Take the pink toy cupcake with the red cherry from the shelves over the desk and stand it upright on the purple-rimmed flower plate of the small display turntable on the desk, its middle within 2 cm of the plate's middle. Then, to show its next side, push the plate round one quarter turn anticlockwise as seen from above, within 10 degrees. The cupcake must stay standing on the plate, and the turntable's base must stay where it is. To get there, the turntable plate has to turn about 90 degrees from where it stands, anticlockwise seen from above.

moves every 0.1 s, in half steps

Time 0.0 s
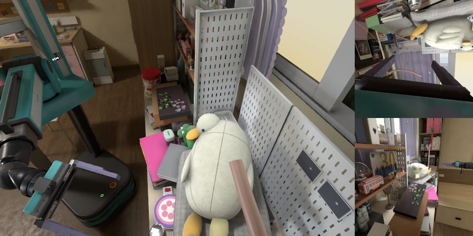C541 R455615306596507472529472592128e377608348

hold
R509492516494496504500
R525478541485490507500
R537468562479484511500
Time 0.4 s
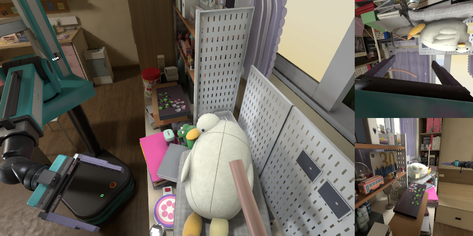C541 R458612311597509476525480595128e379605350

R543462575474480514500
R545460580471478515500
R544462582471478515500
R542462584473476516500
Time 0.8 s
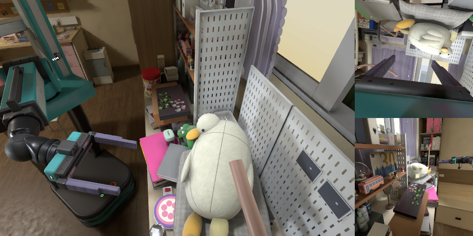C541 R468604329598517489511503599128e385594357

R541462581473476516500
R541464581472478513500
R540466583472478513500
R538466582472478513500
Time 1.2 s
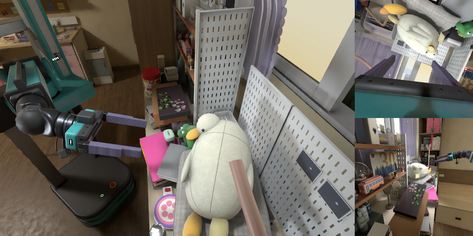C541 R477596347596527501493524597128e393582365

R534468581471478515500
R532468580471478515500
R532470580469480514494
R530472579470482512500
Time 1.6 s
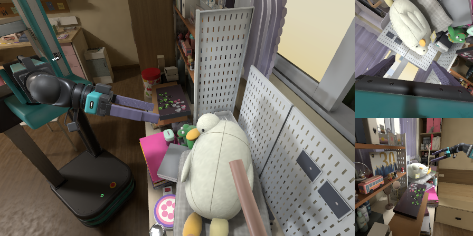C541 R484589364592538507475544586128e401570375

R529472579470484512485
R527472576467484514500
R526474575465484513477
R524476573466486511500
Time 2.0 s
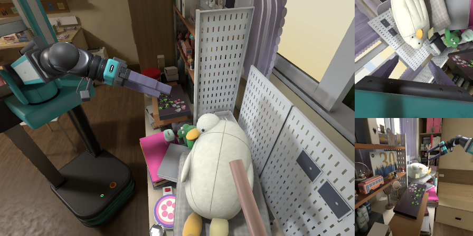C541 R489584379588548507462558572105e409559388

R521478571466488511492
R519480571466490511500
R517480570466490511491
R515482569466490511500
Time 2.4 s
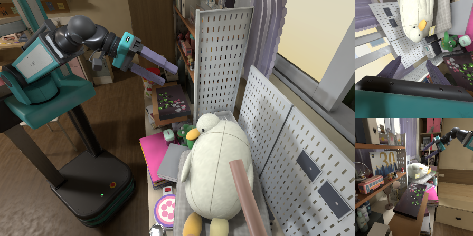C541 R493580394583556500452571552088e415551405

R511484568464492512492
R509484567464492510500
R507486567464492510492
R504486565464492510500
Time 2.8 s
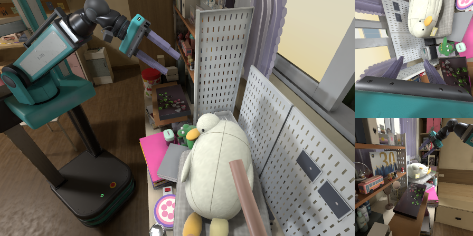C541 R495576410577562487442578525072e420545423

R501488566464494510491
R499492568464494510500
R497494567464494510492
R494496568464494512500
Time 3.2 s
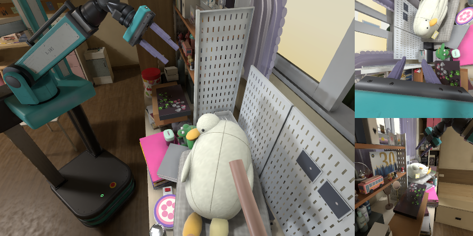C541 R495574425573563473435576501055e422543443

R492496569464494512492
R489498571464494512500
R486500572464492510491
R488500574464492510500
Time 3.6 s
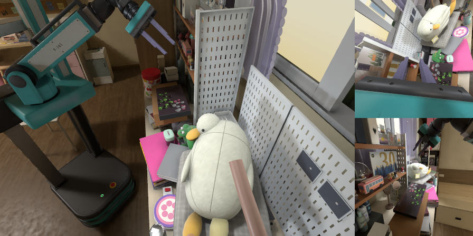C541 R493574439570560461430569480038e422544463

R487500576464494510496
R489500577464494510500
R486502578464492510500
R488502579462492510500
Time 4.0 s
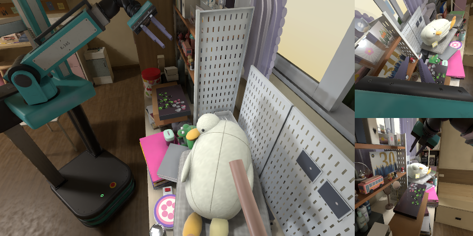C541 R489574458568551447427552457034e421548484

R489502581463492508500
R493500583463492508500
R492500585463490508500
R496500586464490506500
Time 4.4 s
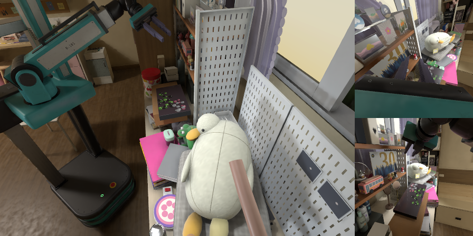C541 R488574476569539439428533439034e420555504

R498498587464490504500
R502498588464488504500
R504498589464488504500
R506496583467490503500
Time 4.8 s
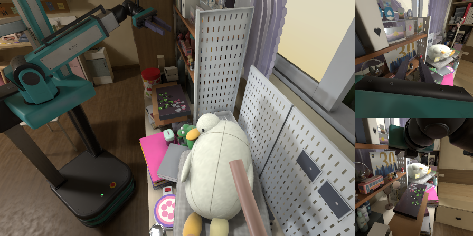C541 R488573495573524436432513427034e418563522

R507496575471490502500
R506498558478492502500
R504498542483494500500
R503498527489494500500
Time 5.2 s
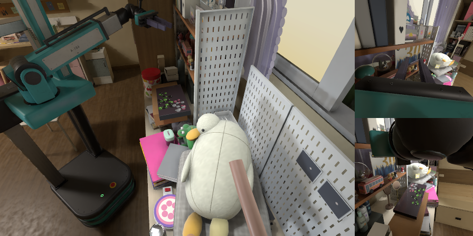C541 R489573507576514437436500423034e418568534

hold
R502500501
hold
hold
hold
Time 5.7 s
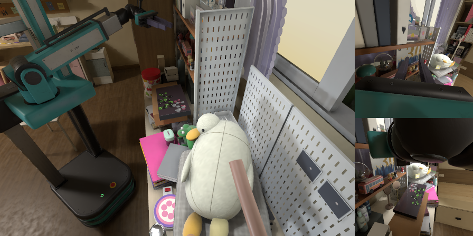C541 R489573508577514438437500422034e418568534

R535510502493506495500
R571520503488510491500
R593528507484512490500
R595526507485512488500
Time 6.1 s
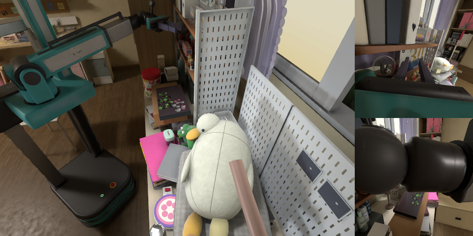C541 R504577508572503431431497427034e432576539

R593520507488512487500
R588518505492510486500
R573510493495508490500
R557504478498504493500
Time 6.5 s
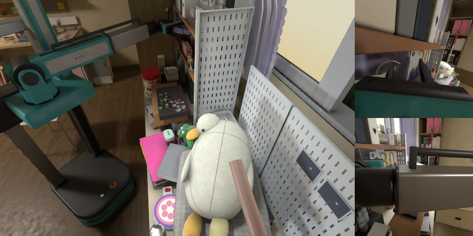C541 R522580508567493426426499433034e454586545

R543498469
R534498466
R527496467
R522498474500500500497
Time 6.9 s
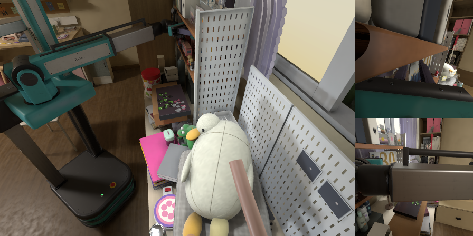C541 R528580502567493426426500433034e461586540

R513498483
R503500491500502500500
R491500495500504500493
R485500494500506500492
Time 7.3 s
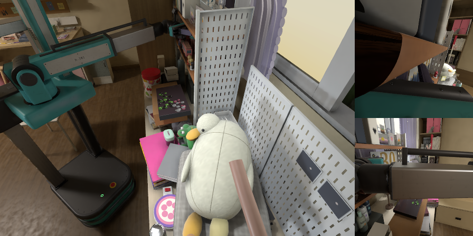C541 R529580499565493424424500435023e463586538

R483500494500506500500
R481500493500506500496
R479500492500508500500
R481500493500508500497
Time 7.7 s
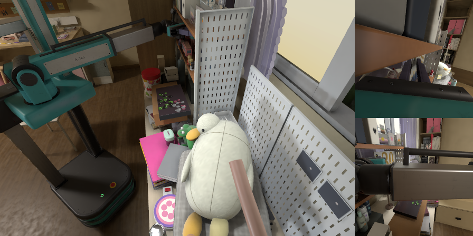C541 R525580498561493421421500439016e462586539

R481500493500506500500
R484500492500506500500
R489500494
hold
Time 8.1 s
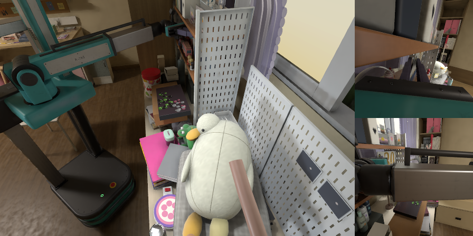C541 R522580496558493419419500442016e461586539

hold
R500500500500500500496
hold
hold
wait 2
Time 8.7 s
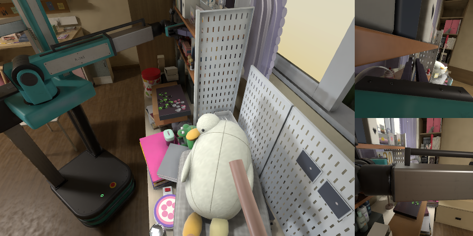C541 R522580496558493419419500442012e461586539

hold
R501498498499506502500
R497498497500516500500
R495500496500522500500
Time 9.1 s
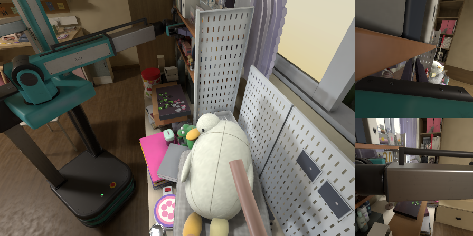C541 R521579496552493415415500448012e463586541

R495500496500524500500
R495500496500520500500
R498500499
hold
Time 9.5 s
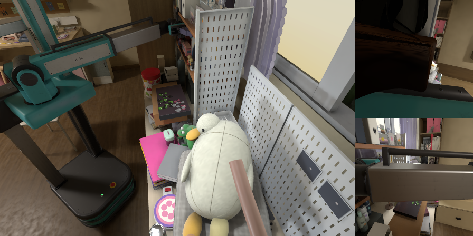C541 R521579496542493410410500457012e470586545

hold
R500500500500500500488
hold
hold
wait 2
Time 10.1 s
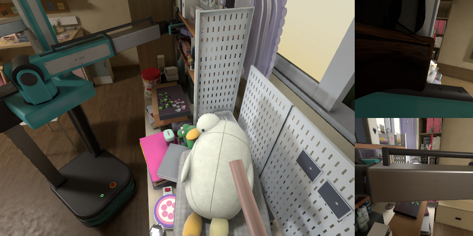C541 R521579496542493410410500457004e470586545

hold
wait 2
R500494500
R499490502
R493490502503500492500
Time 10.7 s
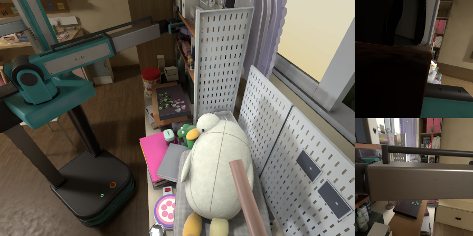C541 R521579496542493410410500457004e470585545

R487494500505500487500
R486498497504500482500
R484498496504500482500
R484500498504500482500
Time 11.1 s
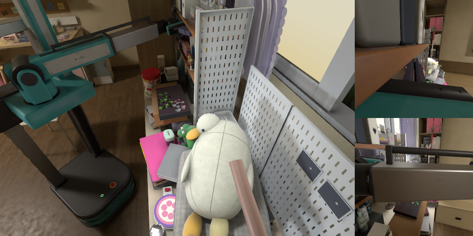C541 R518578496542492409410512458004e468585545

R482500498506500483500
R482502496506500483500
R482502496506500485500
R482502498504500484500
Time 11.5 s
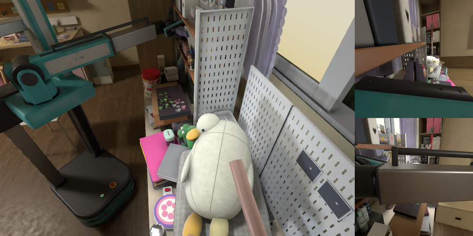C541 R513579495541492409413526458004e465586544

R480502497504500482500
R480502497504500482500
R482504498504500484500
R484506498502500484500
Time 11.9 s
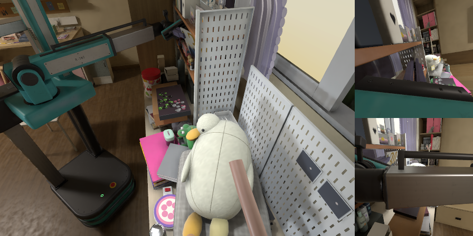C541 R509580494540490409417538459004e461588544

R484506496502500482500
R484506496502500482500
R486506497502500484500
R485508499500498483500
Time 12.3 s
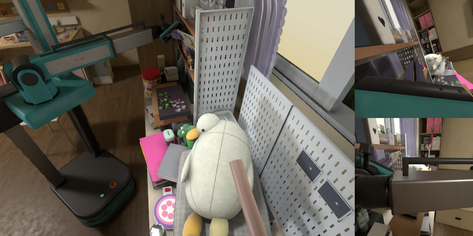C541 R506581494539486409423549460004e459591543

R487510500501498481500
R487510500500498483500
R487508500500500483500
R487506500500500483500
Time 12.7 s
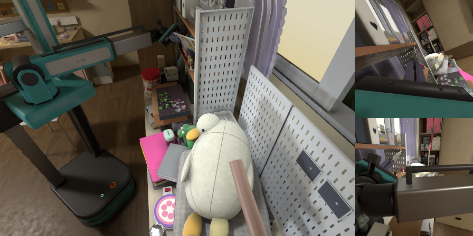C541 R503583494538481409430559459004e457596543

R487508500500498483500
R485508499501498481500
R485506499501500481500
R485504499502500484500
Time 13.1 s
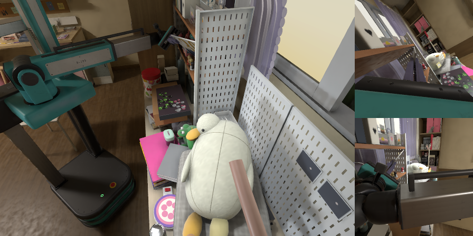C541 R500585494536478409438567459004e455600542

R484502496500500483500
R482500496500500483500
R482500496500500483500
R480500497498498482500
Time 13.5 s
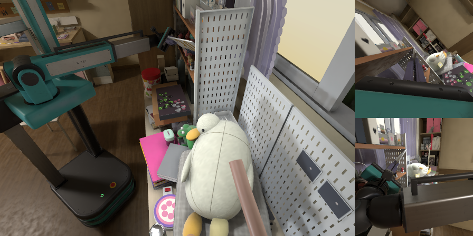C541 R496585493533473409448575459004e453602542

R480498497498498482500
R478496496498498482500
R476496495498498482500
R472494496498498482500
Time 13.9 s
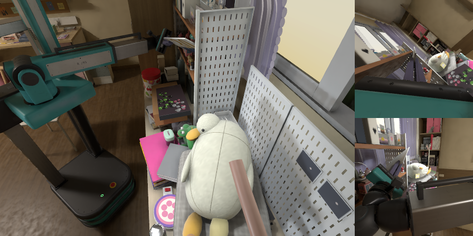C541 R492585493531469410458580457004e450605540

R468494495498498482500
R461496496495498485500
R455498496493498491500
R448502498492500499500
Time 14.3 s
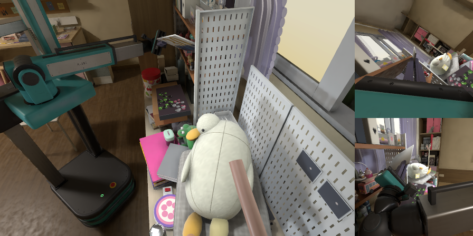C541 R482584492530462412467582453004e443608538

R444506496492502510500
R451514499492504521500
R460520498492506529500
R469524497490508533500
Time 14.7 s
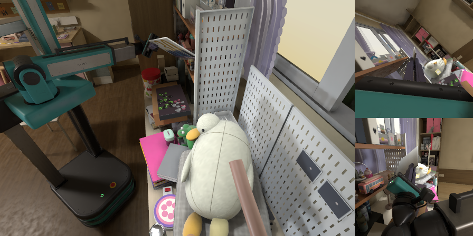C541 R472588491534463414452572450004e431611536

R476524495490510533500
R483524494491510531500
R488526491493508530500
R491526488493508530500
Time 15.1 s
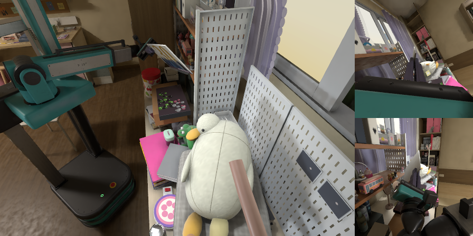C541 R469594490537467413433555450004e425613534

R493528485491508531500
R497532480490510533500
R501536475490510533500
R505540470491508535500
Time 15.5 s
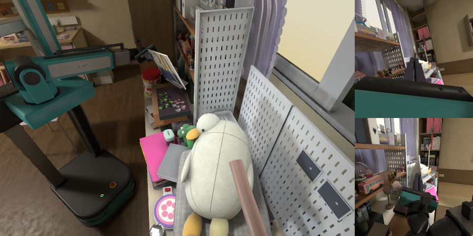C541 R468600486538470413420536452004e423617531

R508542467491506535500
R511542464491506535500
R511542466490506533500
R510542472493504525500
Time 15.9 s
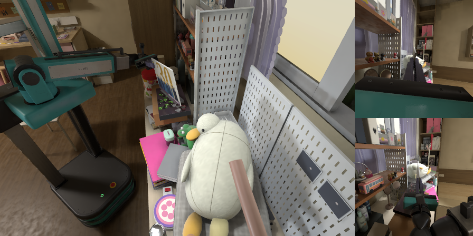C541 R470611478542475413411508455004e422622524

R507538481494502517500
R503536491497502509500
R501530496499500504531
R500516500500500500500
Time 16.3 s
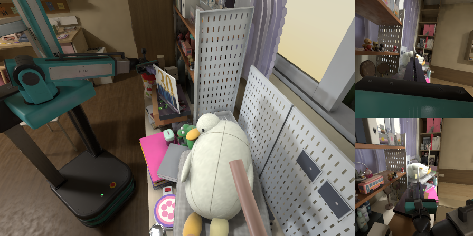C541 R471618476543476413410501456004e422627522

hold
R500502500
hold
hold
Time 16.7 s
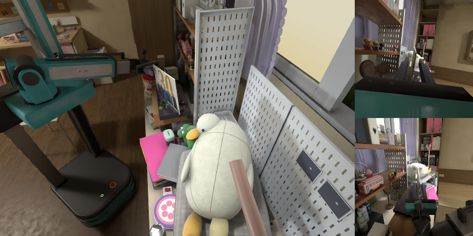C541 R471618476543476413410502456035e422628522

hold
hold
R497470508
R495442513
R507430505497500508500
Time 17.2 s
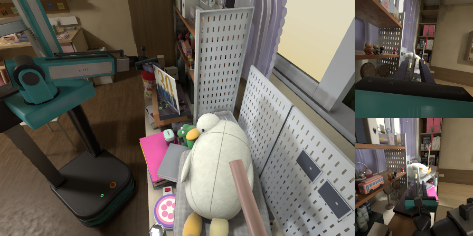C541 R471612478543476413410502456035e422623523

R526428493494498517500
R552436487494488521500
R568448489496478522500
R574460495499470521500
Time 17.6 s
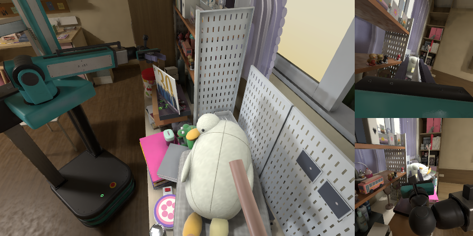C541 R478600476550480416413489451035e424609519

R576472502503468520500
R573480505506466517500
R571486509507466515504
R566492512507466515500
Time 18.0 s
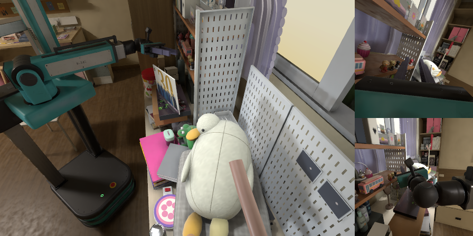C541 R494594476570491429429480432035e424598511

R565494515510466514509
R562498516510466514500
R560500516509466516505
R557504519509466516500
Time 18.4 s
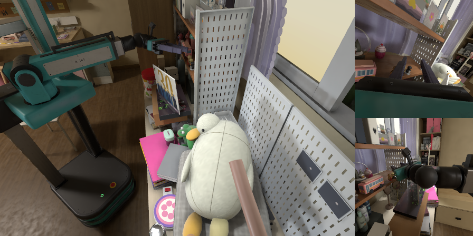C541 R510592479587505451453478415049e427590502

R553504519511466517504
R550506521511466517500
R548508520509466516505
R544510520509466516500
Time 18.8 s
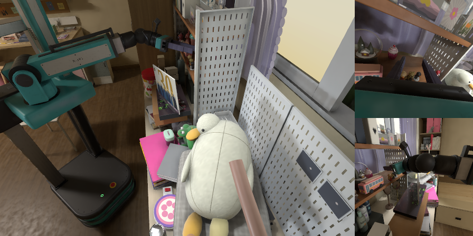C541 R519593483594518471475480405059e431583492

R539510521509468516505
R535510519507470515500
R532510518507472515505
R528510517507472515500
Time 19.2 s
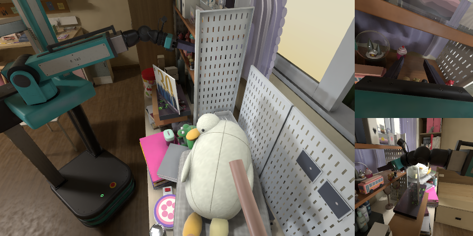C541 R529596488595531497502485401068e438578483

R525510518506472513500
R525510518506472513500
R525510520507472515500
R523508519509472516500
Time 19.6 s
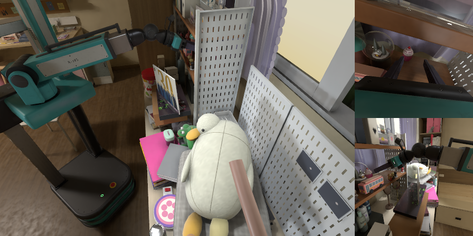C541 R533598491591539515520490403068e447574474

R519508518507474515500
R514506514506478513500
R509504510505482510500
R506502507504488506500
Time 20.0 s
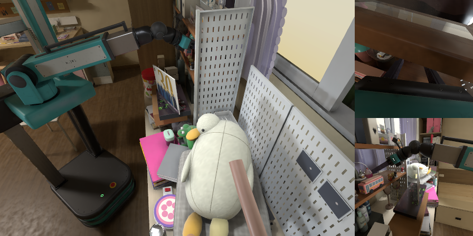C541 R537599495581548534539498408068e456571467

R503500503503494503500
R501500503
hold
hold
R502502501
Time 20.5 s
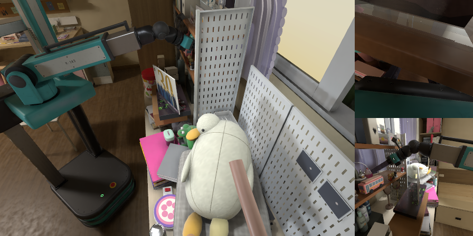C541 R538599495580548537542500409068e458570466

R516510508
R532518516
R543524522
R547528524
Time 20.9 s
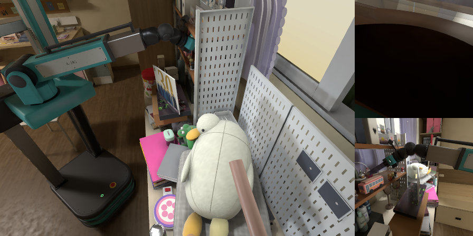C541 R544603498580548537542500409068e464573469

R543526522
R540522519
R531518514
R522514510
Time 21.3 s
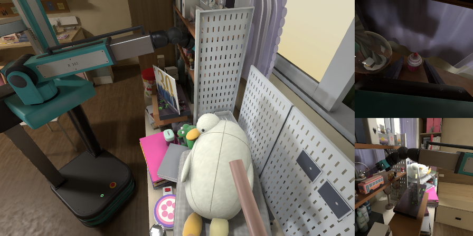C541 R552608502579548537542500409068e472577473

R511508506
hold
hold
R501500498500500500460
R501500498500500500460
